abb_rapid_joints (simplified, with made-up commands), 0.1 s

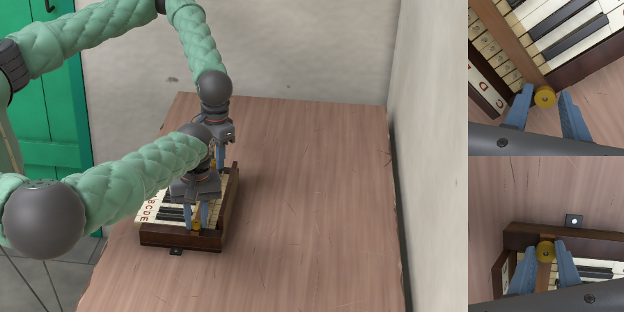R joints 110 36 -112 119 -81 73 150, 646 -64 73, 0 0 -100, -95 -32 0, 24. L joints 105 52 -106 122 -85 82 -68, 648 200 72, 0 0 -100, -69 72 0, 34. Torso joints 545. Base. Camera 892 -1284 1024, -11 84 -53, 99 13 1
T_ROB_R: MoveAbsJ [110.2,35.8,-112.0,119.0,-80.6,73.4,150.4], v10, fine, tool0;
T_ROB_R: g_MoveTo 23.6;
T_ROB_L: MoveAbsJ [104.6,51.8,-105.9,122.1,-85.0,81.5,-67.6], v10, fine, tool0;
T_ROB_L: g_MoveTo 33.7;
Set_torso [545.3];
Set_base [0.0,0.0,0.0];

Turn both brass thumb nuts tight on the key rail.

T_ROB_R: MoveAbsJ [110.3,35.8,-112.0,119.1,-80.6,73.4,150.5], v10, fine, tool0;
T_ROB_R: g_MoveTo 13.9;
T_ROB_L: MoveAbsJ [105.1,51.8,-106.6,122.0,-84.8,81.0,-41.3], v30, fine, tool0;
Set_torso [544.5];
Set_base [0.0,-0.1,0.0];
